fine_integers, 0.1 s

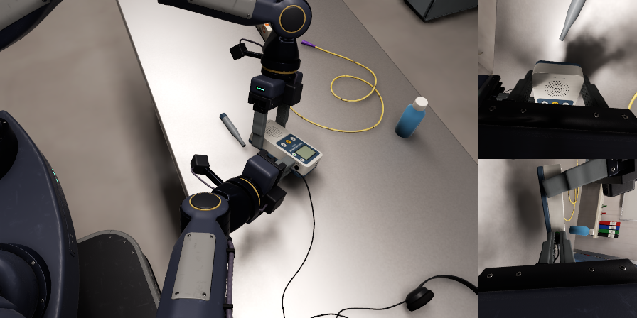R 565 -141 81, 83 35 -44, 40 17 90, 7. L 579 -56 60, -29 -39 -87, 83 35 -43, 70. Camera 322 -425 688, 24 47 -85, 90 -44 1
56479,-14071,8094,12493,18808,11814,656,57921,-5565,6033,-15838,-25464,7753,6965

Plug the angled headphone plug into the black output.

56381,-14070,8150,12493,18772,11764,3,57930,-5559,6099,-15853,-25470,7795,5968
